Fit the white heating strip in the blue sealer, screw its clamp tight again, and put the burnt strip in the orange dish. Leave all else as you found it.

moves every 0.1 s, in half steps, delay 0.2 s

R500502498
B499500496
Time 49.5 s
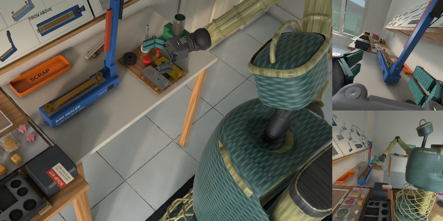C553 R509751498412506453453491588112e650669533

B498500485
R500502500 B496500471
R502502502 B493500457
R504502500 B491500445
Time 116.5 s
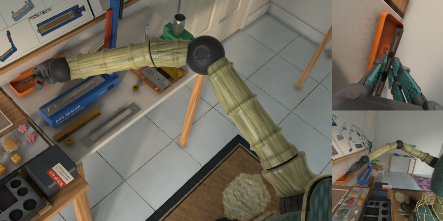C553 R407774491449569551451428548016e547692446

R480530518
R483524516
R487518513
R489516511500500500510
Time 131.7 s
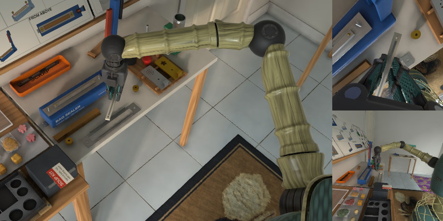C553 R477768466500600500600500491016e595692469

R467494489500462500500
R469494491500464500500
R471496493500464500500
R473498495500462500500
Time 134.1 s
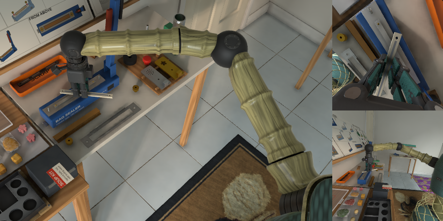C553 R448763463500600500497500600016e567699461

R484500498500462500500
R486502499500462500500
R486502499500464500500
R486500499500464500500
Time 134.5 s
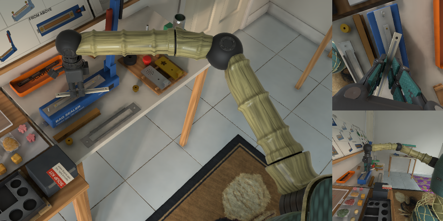C553 R444763463500600500469500595016e564701460

R484500500500462500500
R484500500500462500500
R486500499502464500500
R486502499502468500500
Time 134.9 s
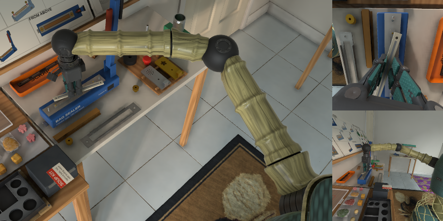C553 R441763464500600500444501583016e561702459

R490510499500474500500
R494518499500482500500
hold
R498504498
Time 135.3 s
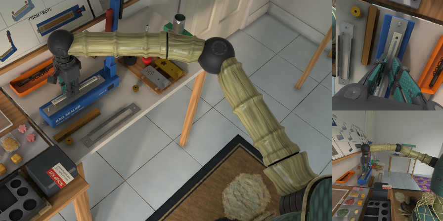C553 R439764464500600500430500571016e559703458

R500500498500500500500
hold
R500502500
R498502500
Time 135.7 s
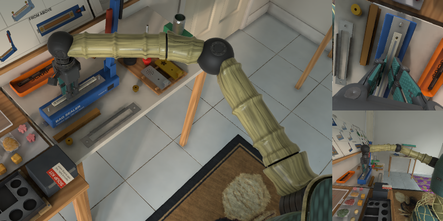C553 R439765463500600500428500570016e558704458

R498504500
R498508500
R500510500
R500510500
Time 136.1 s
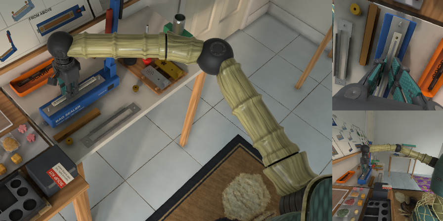C553 R438766464500600500428500570016e558704458

R500510500
R500512498
R500514498
hold
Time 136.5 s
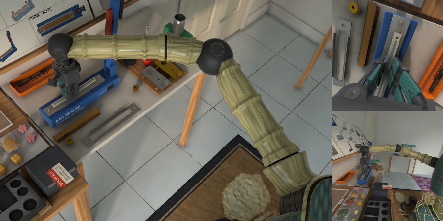C553 R438768464500600500428500570016e558705458

hold
R500506500
hold
R500502500500500500500
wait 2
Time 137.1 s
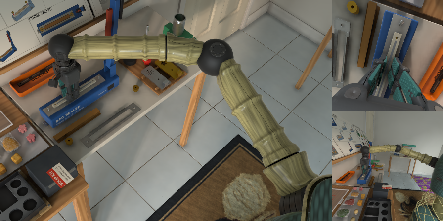C553 R438769464500600499428500570016e558706458

hold
R500502498500500500510
hold
hold
hold
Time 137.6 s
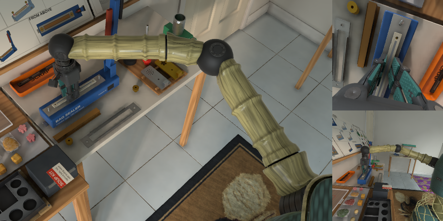C553 R438769464500600499428500570026e558706458

hold
R500484498502500500500
R500464496502500500504
R501464472
R502480438
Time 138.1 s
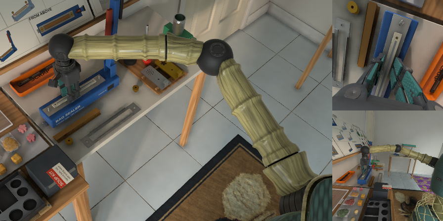C553 R438768464500600500428500570026e558705458

R503502413
R503518405
R503536411
R503552425
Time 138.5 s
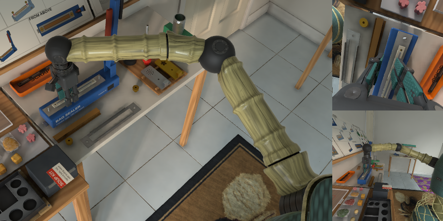C553 R439763450500600500428499570030e558701457

R503560449
R501554474
R501536490
hold
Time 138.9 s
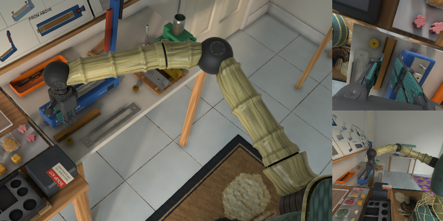C553 R439772437500600501428499570030e557703457

R500502500
hold
hold
R502512504
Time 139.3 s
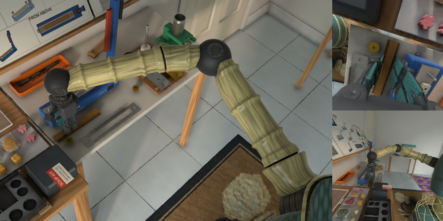C553 R439777436500600500428500570030e556705457

R507526507
R507534507
R502534504
R500522500
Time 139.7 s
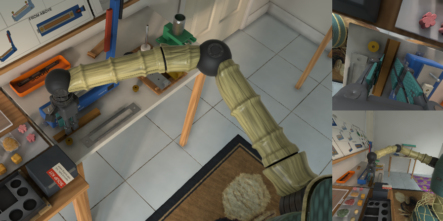C553 R440780437500600500428500570030e557706458

hold
hold
R500502500500500500487
hold
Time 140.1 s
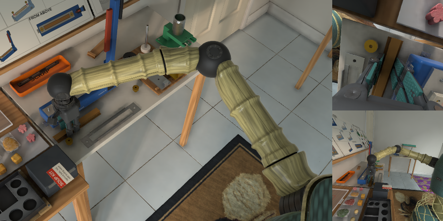C553 R440784437500600500428500570030e557708458

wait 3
R500502498500500500495
hold
hold
R500474500
R500444502
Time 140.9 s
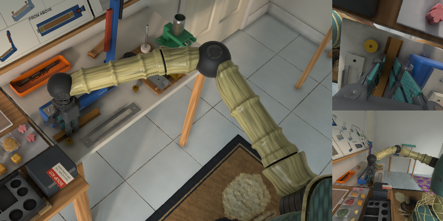C553 R440784437500600500428500570021e557708458

R499416508
R498410520502500498500
R493428553
R490456581504500496500
